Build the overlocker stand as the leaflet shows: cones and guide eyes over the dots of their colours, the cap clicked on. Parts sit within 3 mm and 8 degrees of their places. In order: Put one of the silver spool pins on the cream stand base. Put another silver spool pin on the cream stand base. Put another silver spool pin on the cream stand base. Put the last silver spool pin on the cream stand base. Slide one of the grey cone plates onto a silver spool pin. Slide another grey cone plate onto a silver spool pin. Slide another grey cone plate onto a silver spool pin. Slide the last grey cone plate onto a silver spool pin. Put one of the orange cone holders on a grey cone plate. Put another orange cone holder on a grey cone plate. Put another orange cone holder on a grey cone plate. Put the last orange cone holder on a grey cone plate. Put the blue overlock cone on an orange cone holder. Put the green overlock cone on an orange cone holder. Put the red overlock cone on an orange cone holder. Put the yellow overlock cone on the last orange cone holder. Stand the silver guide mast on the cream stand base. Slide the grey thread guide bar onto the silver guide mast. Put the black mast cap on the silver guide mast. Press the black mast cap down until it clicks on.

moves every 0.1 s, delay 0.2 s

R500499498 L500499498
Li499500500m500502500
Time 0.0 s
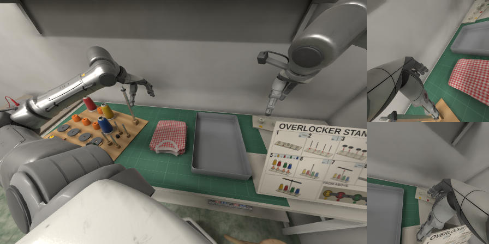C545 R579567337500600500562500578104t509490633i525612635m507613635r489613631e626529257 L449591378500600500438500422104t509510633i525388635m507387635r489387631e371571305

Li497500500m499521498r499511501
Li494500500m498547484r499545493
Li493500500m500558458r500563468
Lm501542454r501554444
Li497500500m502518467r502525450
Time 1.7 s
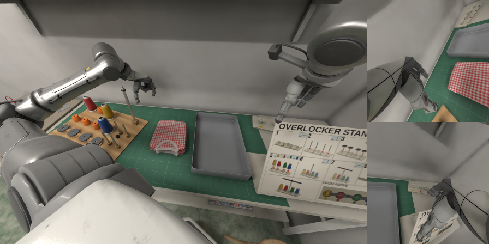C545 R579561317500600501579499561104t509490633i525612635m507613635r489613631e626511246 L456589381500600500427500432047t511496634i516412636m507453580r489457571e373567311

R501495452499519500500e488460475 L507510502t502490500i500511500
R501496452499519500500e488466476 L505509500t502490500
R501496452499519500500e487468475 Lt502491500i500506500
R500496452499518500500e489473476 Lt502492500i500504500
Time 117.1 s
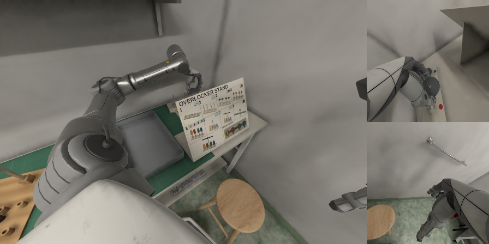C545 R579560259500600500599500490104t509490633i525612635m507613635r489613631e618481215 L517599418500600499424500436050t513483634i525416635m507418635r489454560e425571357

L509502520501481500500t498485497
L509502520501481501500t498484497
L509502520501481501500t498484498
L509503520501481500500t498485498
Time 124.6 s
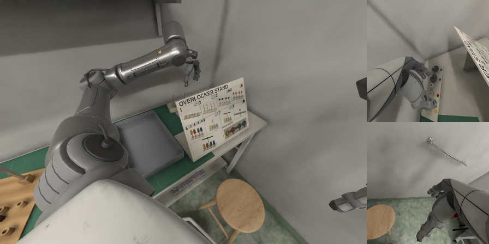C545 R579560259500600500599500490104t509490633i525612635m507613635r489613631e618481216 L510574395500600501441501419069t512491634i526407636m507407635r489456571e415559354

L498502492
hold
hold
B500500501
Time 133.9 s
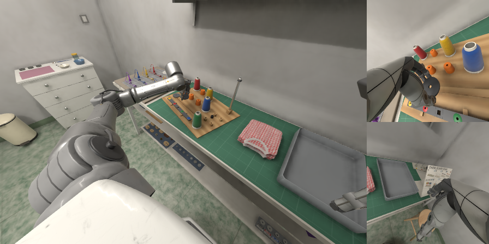C545 R579560259500600500599500490104t509490633i525612635m507613635r489613631e618481215 L505613422500600501458501409048t513483634i526419636m507419635r489454561e419580352

L516468451499507500500t501485498
L516468451499507500500t500485498
L517469451499507500500t500485498
L515472455499506500500t500485498
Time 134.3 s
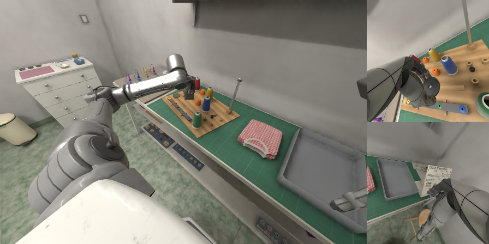C545 R579560259500600500599500490104t509490633i525612635m507613635r489613631e618481215 L511600402500600501450501414048t513483634i526419636m507419635r489454560e417576352

L513478460499505501500t500485498
L510489469499504501500t500485498
L507499479t500485498
L503502489t500485498
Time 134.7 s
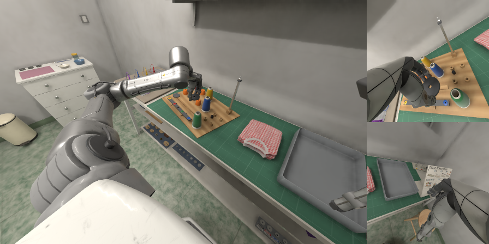C545 R579560259500600500599500490104t509490633i525612635m507613635r489613631e618481216 L516592386499600501444501417048t513483634i526419636m507419635r489454560e419573354

Lt500485498
Lt500485498
Lt500485498
Lt500485498
Lt500485498 B501500495
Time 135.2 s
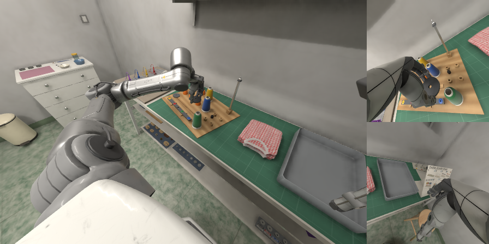C545 R579560259500600500599500490104t509490633i525612635m507613635r489613631e618480215 L517593384499600500443500418048t513483634i526419635m507419635r489454560e420573354

Lt500485498 B503500487
Lt500485498 B506500478
L502499499t500485498 B509500469
Lt500485498m500508498 B511499460
Lt500485498 B513499451
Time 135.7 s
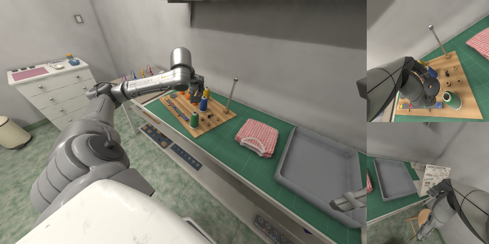C545 R579560259500600500599500490104t509490633i525612635m507613635r489613631e619481214 L517592384500600500443500418048t513483634i526419635m507419635r489454560e422573356

Lt500485498 B515499444
Lt500485498 B517499437
Lt500485498 B518499431
Lt500485498 B520499425
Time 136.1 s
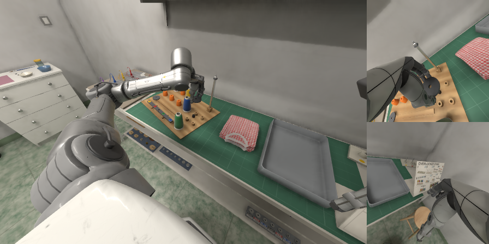C545 R579560259500600500599500490104t509490633i525612635m507613635r489613631e619481213 L518592384499600500443500418048t513483634i526419635m507419635r489454560e424573357

Lt500485498 B521498421
Lt500485498 B522498418
Lt500485498 B522498416
Lt500485498 B522498415
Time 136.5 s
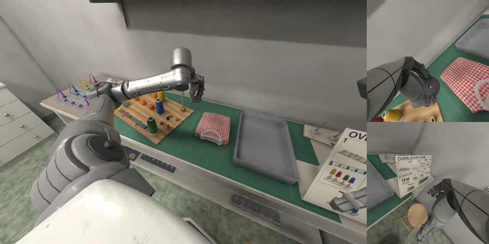C545 R579560259500600500599500490104t509490633i525612635m507613635r489613631e619481212 L518593384499600500443500418048t513483634i526419635m507419635r489454560e425573357

Lt500485498 B523498415
Lt500485498 B522498416
Lt500485498 B522498418
Lt500485498 B521498421
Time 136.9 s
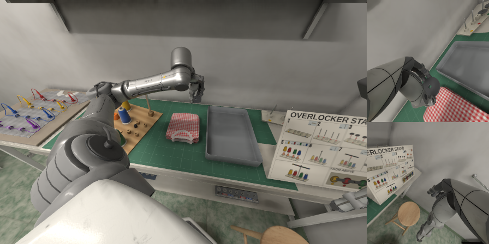C545 R579560259500600500599500490104t509490633i525612635m507613635r489613631e619481212 L517592384499600500443500418048t513483634i526419635m507419635r489454560e425573357

Lt500485498 B520498426
Lt500485498 B518498431
Lt500485498 B516499438
Lt500485498 B515499444
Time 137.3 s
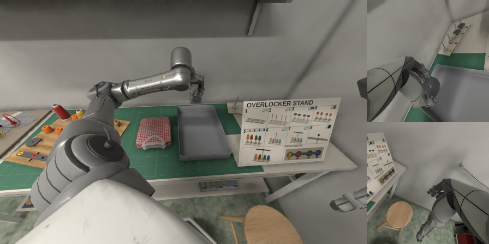C545 R579560259500600500599500490104t509490633i525612635m507613635r489613631e618480213 L517593384499600500443500418048t513483634i526419635m507419635r489454560e423573356

L499499498500500499500t500485498 B513499452
Lt499485498 B511500460
Lt499485498 B508500469
L499498499t499485498 B506500478
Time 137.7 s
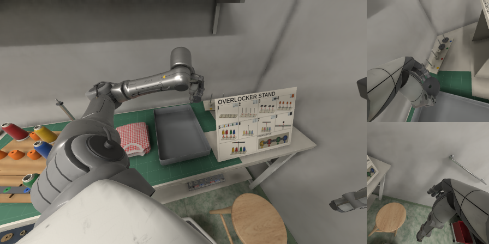C545 R579560259500600500599500490104t509490633i525612635m507613635r489613631e618480214 L517593384500600500443500418048t513483634i526419635m507419635r489454560e421573355

Lt499485498 B503500488
Lt499485498
Lt499485498
Lt499485498
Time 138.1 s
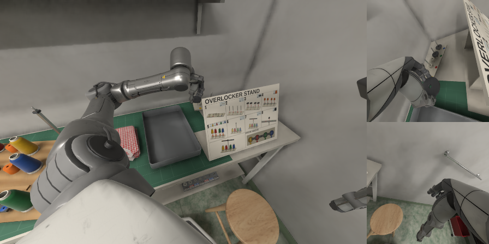C545 R579560259500600500599500490104t509490633i525612635m507613635r489613631e617480215 L517593384500600500443500418048t513483634i526419635m507419635r489454560e419573354

Lt499485498
Lt499485498
Lt499485498
Lt499485498
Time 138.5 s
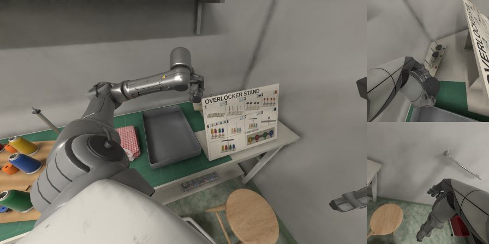C545 R579560259500600500599500490104t509490633i525612635m507613635r489613631e618481215 L517593384500600500443500418048t513483634i526419635m507419635r489454560e419573354

Lt499485498
Lt499485498
Lt499485498
L501498499t499485498
L502493502t499485498
L505489507t499485498
